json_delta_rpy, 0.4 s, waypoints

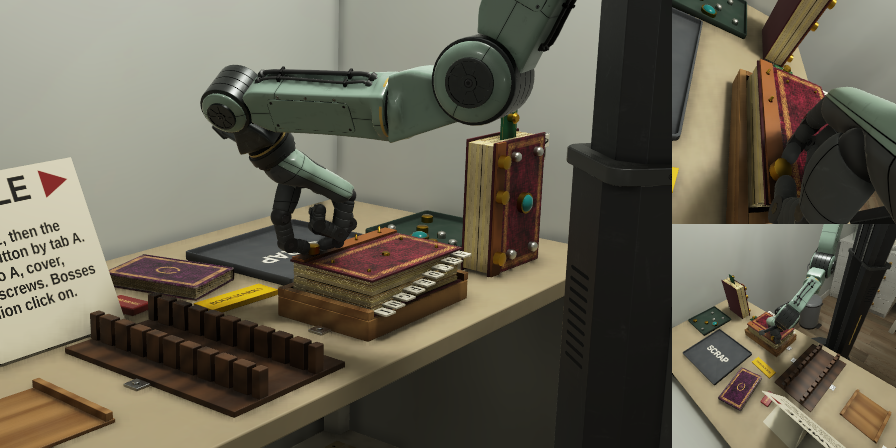R 428 289 88, 1 0 -100, 20 -98 0, 5, tips 19 38 128, 24 71 129, 8 53 77, -13 50 68. Base. Camera -1068 545 535, 95 -18 -26, -18 -98 1

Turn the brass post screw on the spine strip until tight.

{"arm": {"position": {"x": 0.8, "y": 0.8, "z": -0.1}, "rotation": {"roll": 0.1, "pitch": 0.2, "yaw": 0.0}, "grip": 0.05, "thumb": {"thumb_x": 0.0, "thumb_y": -1.0, "thumb_z": 0.0}, "index": {"index_x": 0.0, "index_y": 1.0, "index_z": 0.0}, "middle": {"middle_x": 0.0, "middle_y": 0.4, "middle_z": -0.9}, "ring": {"ring_x": -0.9, "ring_y": 0.7, "ring_z": -0.6}}, "base": {"forward": 0.2, "left": 0.0, "turn_left": 0.0}}
